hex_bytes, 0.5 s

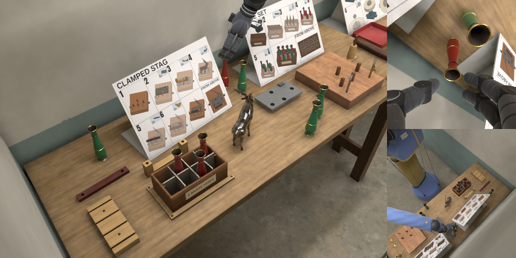R 90 767 1228, -42 90 6, -15 0 -99, 38, tips 0 -31 177, 15 29 178, -15 30 178. Base. Camera 1748, -4 70 71, 100 5 0

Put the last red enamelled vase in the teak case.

8A87FF950800800800EE28008BE8018007468018007507F6800800800
